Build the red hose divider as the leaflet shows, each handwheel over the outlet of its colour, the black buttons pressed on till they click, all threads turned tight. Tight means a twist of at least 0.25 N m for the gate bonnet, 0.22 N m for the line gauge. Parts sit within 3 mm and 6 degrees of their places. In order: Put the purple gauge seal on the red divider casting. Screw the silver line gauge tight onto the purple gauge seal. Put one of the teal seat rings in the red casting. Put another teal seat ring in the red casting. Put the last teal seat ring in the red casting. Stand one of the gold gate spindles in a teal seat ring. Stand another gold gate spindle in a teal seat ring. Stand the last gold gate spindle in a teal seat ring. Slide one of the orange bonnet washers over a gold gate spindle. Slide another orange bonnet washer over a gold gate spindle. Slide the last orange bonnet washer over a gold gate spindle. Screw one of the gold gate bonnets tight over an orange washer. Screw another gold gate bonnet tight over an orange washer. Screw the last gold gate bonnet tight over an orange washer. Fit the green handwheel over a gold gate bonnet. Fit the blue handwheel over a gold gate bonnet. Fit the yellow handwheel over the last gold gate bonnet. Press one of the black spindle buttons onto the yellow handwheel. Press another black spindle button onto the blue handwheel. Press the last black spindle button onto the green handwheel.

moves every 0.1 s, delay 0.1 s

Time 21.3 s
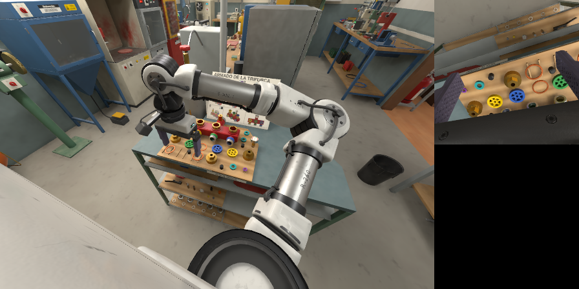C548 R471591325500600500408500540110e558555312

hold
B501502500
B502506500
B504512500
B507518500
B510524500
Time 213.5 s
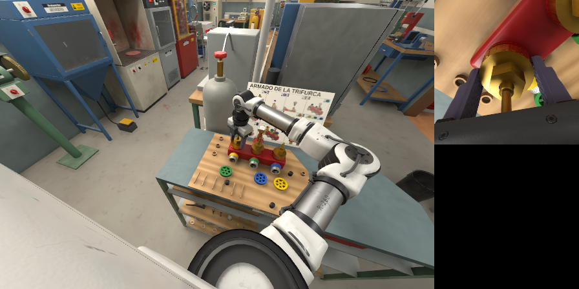C548 R524631371499600501543501410057e578575297

R500500500499557499500
R500500500499557499500
R500500500499554500510
R500500500500535500508
R500500500500514500500
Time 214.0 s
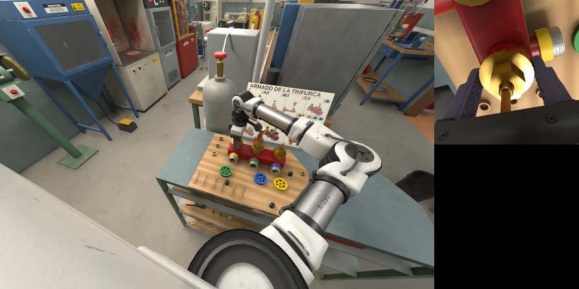C548 R524631371500600501448500414057e578573297

hold
R500500500499496500500
R500500500499476500500
R500500500500456500500
R500500500500445500500e501505499
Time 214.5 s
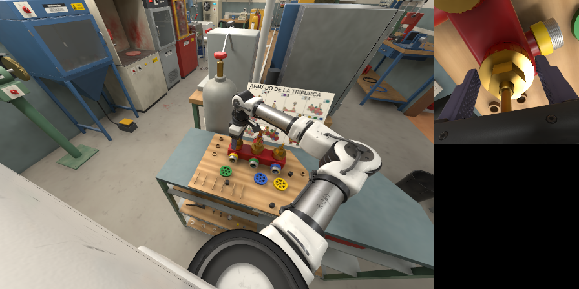C548 R524631371500600500463500407065e578574297

R500500500500443500500
R500500500500442500500
R500500500500442500500
R500500500500443500500
R500500500499443500500e499506502
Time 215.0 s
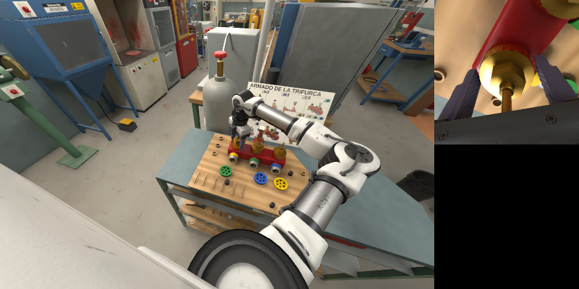C548 R524630371500600500561500421065e578575297

R500500500499443500500
R500501500500442501500
R500500500500442501500
R500500500500443500500
R500500500500443500500
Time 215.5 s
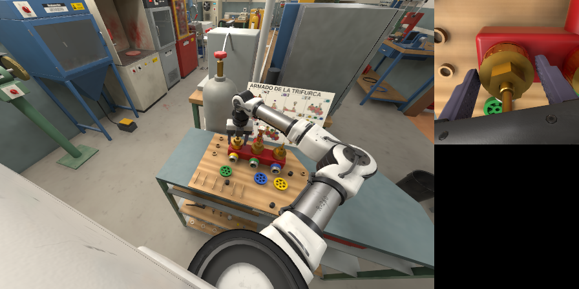C548 R524631371500600500599500512065e578577298

R500500500500443500500
R500500500500442500500
R500500500500442500500e500505500
R500500500499443500500
R500500500499443500500
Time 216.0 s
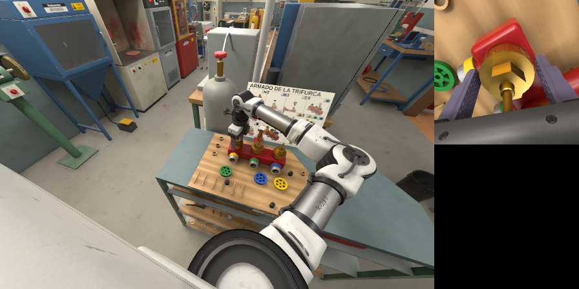C548 R524630371500600500531500595065e578577298

R500499500499442500500
R500500500500442500500
R500500500500443501500
R501501500499443501500
R501500500499443500500
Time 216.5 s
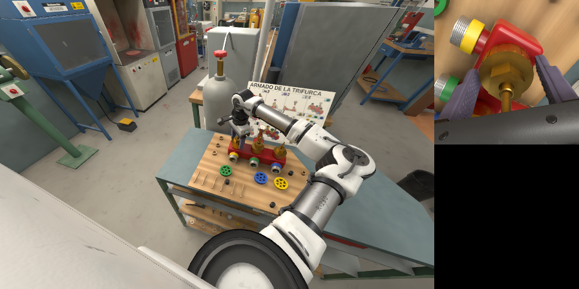C548 R524630371500600500442500581065e578577298

R500500500500442500500
R499500500500442500500
R500500500500443500500
R500500500500443500500
R500500500500446500500e500505501
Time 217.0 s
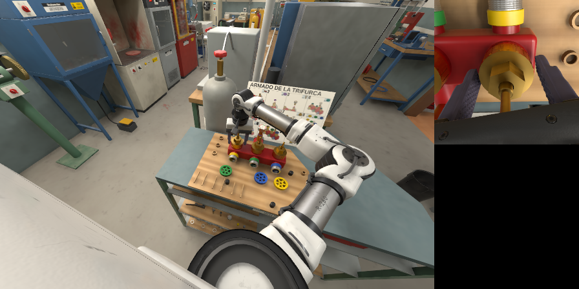C548 R524630371500600500400500492065e578578298

R500500500499465500500
hold
R500501500500498500500
R500500500500500500483
hold
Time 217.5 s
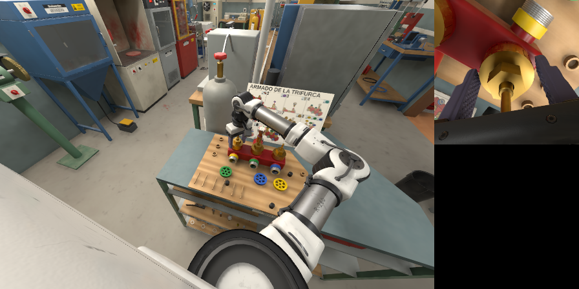C548 R524632371500600500412500452065e578581298

hold
hold
hold
hold
R500500500501523500500
R500500500501546500500
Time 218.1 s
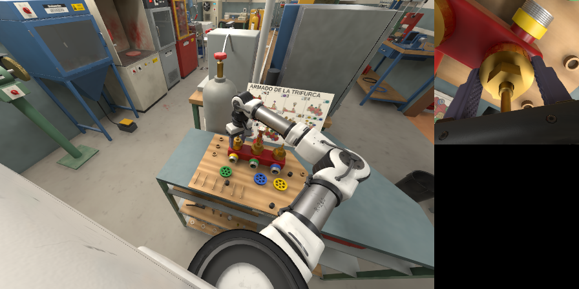C548 R524632371500600500411500454057e578581298

R500500500500557500500
R500500500500558500500
R500500500500558499500
R500500500500557499500
R500500500500557499500
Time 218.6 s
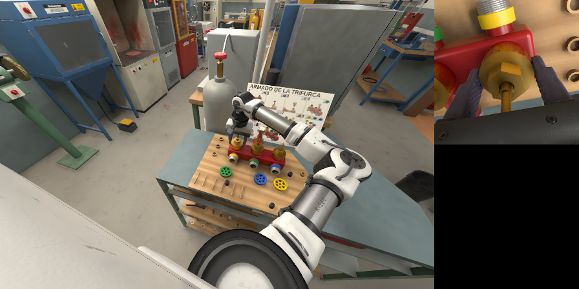C548 R524632371499600500420500560057e578580298

R500500500500558499500
R500500500500558499500
R500500500500557499500e499500501
R500500500500557499500
R500500500500558499500
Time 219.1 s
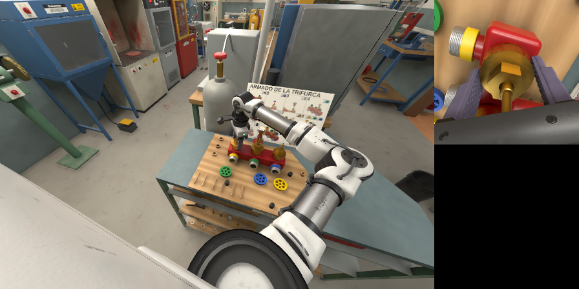C548 R524631371500600500501500600057e578578298

R500500500500558500500
R500500500500557500500
R500500500500557500500e500499500
R500500500500558500500
R500500500500558499500
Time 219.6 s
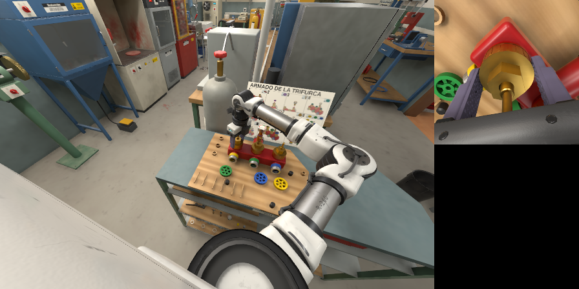C548 R524631371500600500591501541057e578577298

R500500500500557499500e500499500
R500500500500557499500
R500500500500558499500
R500500500500558499500
R500500500500558499500
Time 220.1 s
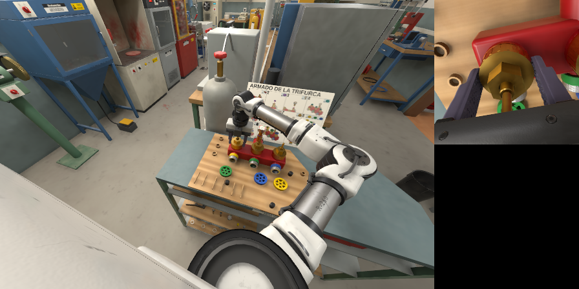C548 R524631371499600500587501451057e578576297

R500500500500557499500e499497501
R500500500500557499500
R500500500500557499500
R500500500500558499500
R500500500500558499500e499498501
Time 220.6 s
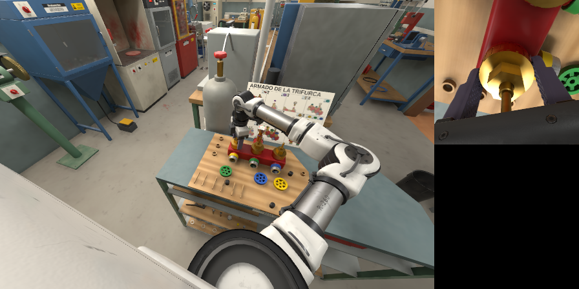C548 R524631371500600501492501400057e578574297

R500500500500554500510
R500500500500534500508
R500500500500513500500
hold
hold
